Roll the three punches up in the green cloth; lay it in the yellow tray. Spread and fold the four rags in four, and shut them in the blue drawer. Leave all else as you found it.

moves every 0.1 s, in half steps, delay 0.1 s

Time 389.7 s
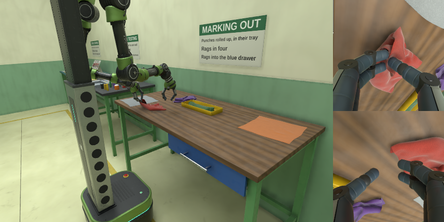C519 R502599611487598517401485507030t500476646i512523647m488523647e446535530 L444606632536592515557466575000t500507643i512492645m488491645e335527608

R469508540491500495500m500501500 L474518495501506479500
R468510541493498493500 L474516495501506479500
R465508547493494493500t500498500i500502500m500502500 L477514495501506482500
R458512551493488490500 L481510497
R453514557491480489500t500497500i500503500m500503500
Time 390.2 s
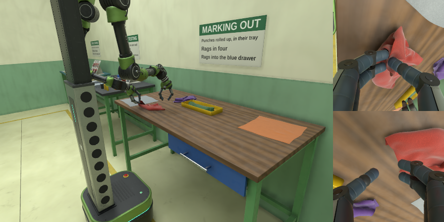C519 R495601619491599511401490505032t500475646i512524647m488524647e447534536 L440609632548587514555458572000t500508643i512492645m488491645e329524606

R446518562491476489500 L494502497
R443520565491472489500t500497500i500503500m500503500 L497500497500500497500
R440520565490470491500
R443520565490472491500t500497500i500503500m500503500
R451516553491476492500
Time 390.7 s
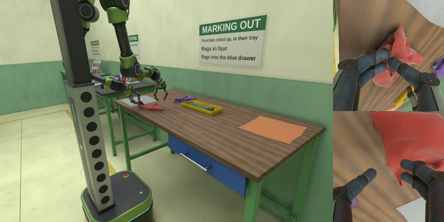C519 R484605632497600503401498487039t500471646i512528647m488528647e447532546 L439609632549586513554457572000t500508643i512492645m488491645e329524606

R463512540494482495500t500499500
R477506522497488497500
hold
hold
hold
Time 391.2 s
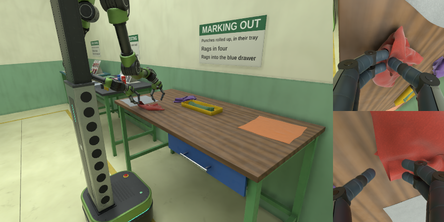C519 R480606637500600500402500479042t500470646i512529647m488529647e446530551 L439609632549586513554457572000t500508643i512492645m488491645e328524606

hold
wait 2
R500500497 L501498496
R501500496
hold
hold
